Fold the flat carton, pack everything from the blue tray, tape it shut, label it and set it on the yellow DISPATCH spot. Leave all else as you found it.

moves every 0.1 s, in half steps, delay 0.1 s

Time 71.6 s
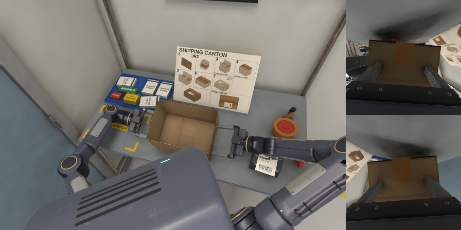C552 R524716377415536538470525408110e599633313 L460716398593528477530475592109e386686337

R490534500469502503500 L507534497474500517500
R492528500485502503500 L508530493486502507500
R492520500 L510522494
R496512499 L505514495
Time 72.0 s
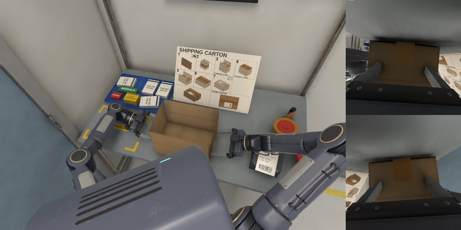C552 R524723377414543529468500405110e595634320 L459723399589534470532500595109e392686341

R505504497 L497506497500500500500
R523496491 L479498504
R544482485 L456482513
R542478485500500500500 L457478511
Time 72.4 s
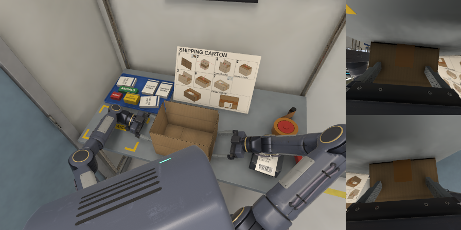C552 R526725376414542529468500405110e597635319 L457725400589534470532500595109e393687342

R523488491 L476486505
hold
hold
hold
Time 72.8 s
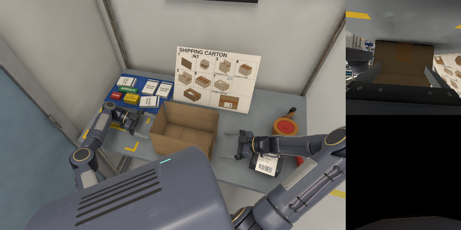C552 R532722375414542529468500405110e597632316 L452722401589534470532500595109e394685342

R508470481500492492484 L459482471515512516500e465470482
R516442465500482484469 L418464443528524529494
R517430459500478480500 L398454433533528534500
R517430459498478479460 L400456433531528535491
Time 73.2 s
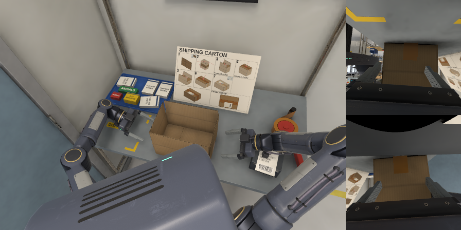C552 R534716371415547524474502403103e592624313 L444719396582546467540494591109e386678338

R519432461498478481500 L403458438531528535500e449414442
R521432462498478481473 L399456437533530536496e455412435
R521432462498478479500 L401454437531530535500e463414428
R521430460500478480483 L397452436531530535497e468414421
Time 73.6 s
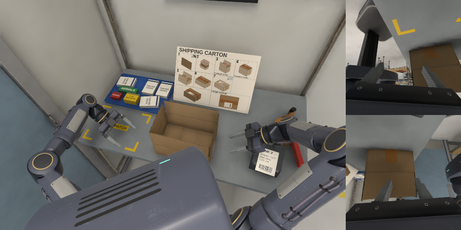C552 R538702363421560510490503401049e582610303 L422710383559573467561486578096e374658325

R521432460500478482500 L401454439531528535500e476418415
R523432462498478481483 L400452441531528535497e481420408
R523432462498478481500 L402450444532528534500e490422404
R523432462500478480482 L400450443531530535496e499424393
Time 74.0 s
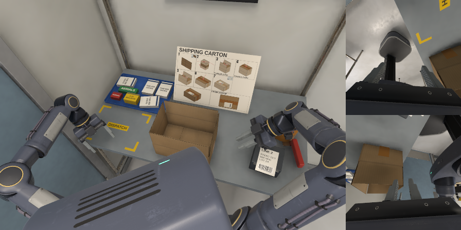C552 R543687355430572498507503400018e573601291 L400700370531592478579488560090e368640306

R523430460500478480500 L400450441533530536500e510426388
R520436464498480483500 L411452448530526531500e519436394
R513460478498488489500 L446468468518516520500
R506486493 L484490488
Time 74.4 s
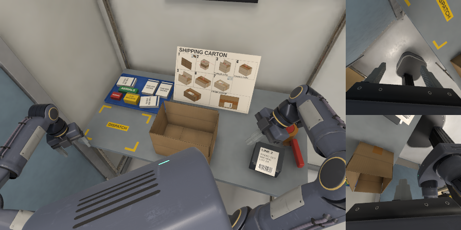C552 R547672346443581487523501403000e566597282 L379689358503600498592498540086e370624282

L500500500
hold
hold
hold
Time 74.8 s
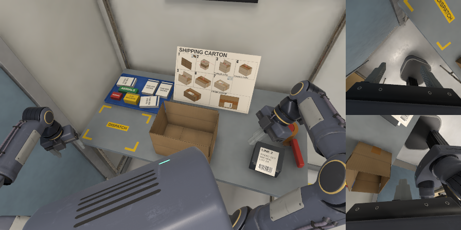C552 R548670346444582486524500403000e566597281 L377688357500600500593500538086e371622279

R501500496
R503500497500498500500 L502498498
R502500498
hold
R500500498
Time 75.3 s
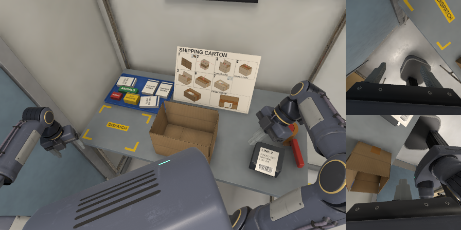C552 R548670346445582485525500403000e566597282 L377688357500600500593500538086e371622279

hold
Le510488500
Le524472501
Le536462504
Le538462506
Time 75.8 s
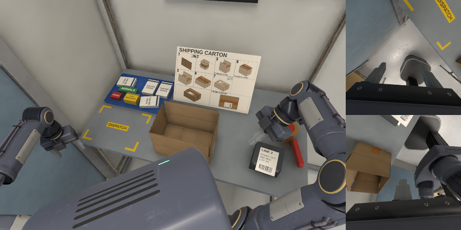C552 R548670346445582485525500403000e566597282 L377688357500600500593500538086e373619279

Le538466506
Le533470507
Le533474507
Le531476509
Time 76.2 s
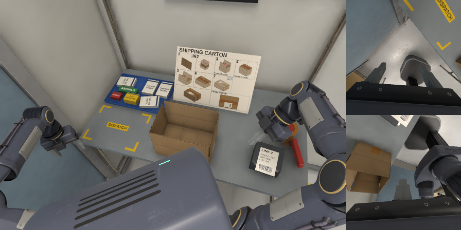C552 R548671346445582485525500403000e566597282 L377688357500600500593500538086e381612281

Le529480508
hold
hold
hold
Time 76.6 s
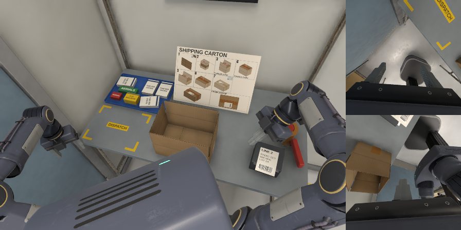C552 R548671346445582485525500403000e566597282 L377688357500600500593500538086e386608282

B500500499
B503503494
B508509483
B513515471
B518520460
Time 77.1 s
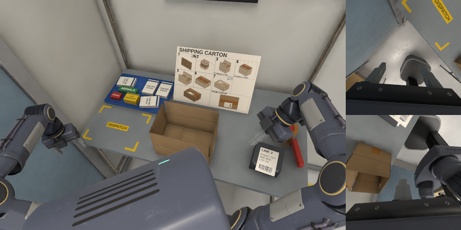C552 R549671345444582487523500403000e565597281 L378688360500600500593500536086e385608286

B523525449
B528530440
B531532434
B533535428
